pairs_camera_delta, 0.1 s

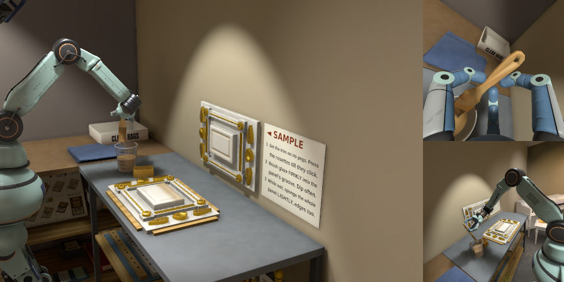R -436 -139 2201, -32 10 94, 92 -20 33, 21, tips 0 -22 133, 12 13 131, -15 8 131. Base. Camera 755, 1 -96 -27

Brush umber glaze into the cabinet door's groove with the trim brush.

position x=-1 y=+13 z=+4 rotation rx=-0.3 ry=-0.5 rz=-3.9 grip=-15 thumb thumb_x=+0 thumb_y=+4 thumb_z=-2 index index_x=+0 index_y=-2 index_z=+0 middle middle_x=+0 middle_y=-3 middle_z=-1 | base forward=+0 left=+0 turn_left=+0.0
